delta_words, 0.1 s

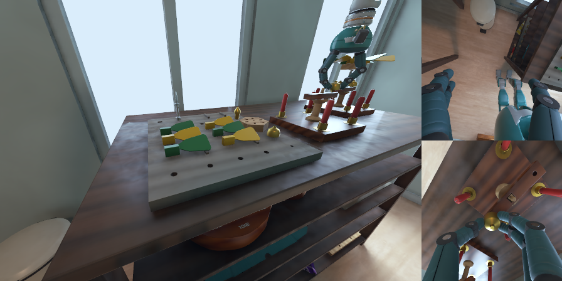R 406 28 492, 0 100 2, -92 0 39, 21, tips 0 -20 145, 12 18 146, -12 18 147. L -413 -130 74, 0 100 0, 82 0 57, 126, tips 0 75 145, 12 -74 147, -12 -74 147. Base. Head -35 25. Camera 169, 0 42 91, 100 0 0

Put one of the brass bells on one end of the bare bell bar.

R down 4 tipaway 0 close 14t500502500i500499500m500498500 B500500500 E501500
